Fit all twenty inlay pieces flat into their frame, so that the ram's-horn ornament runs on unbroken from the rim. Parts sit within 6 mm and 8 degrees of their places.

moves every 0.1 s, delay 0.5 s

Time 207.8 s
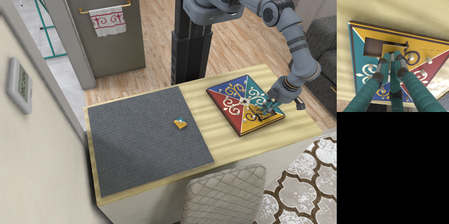C554 R611715410487599511479508402011e601619453

R501506499500501500500
R500505499
R499505500
R500506500
R500506500
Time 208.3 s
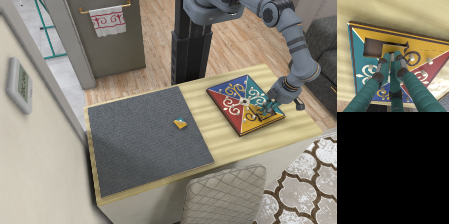C554 R611717410487599511479508403011e601620453

hold
hold
R500500500
hold
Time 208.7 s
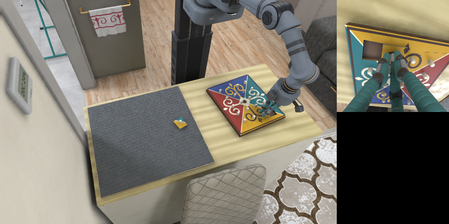C554 R611719410487599511478508403011e601622452

R500501500500500500510
R500500500500500500507
R500500500
hold
R500500500500500500506
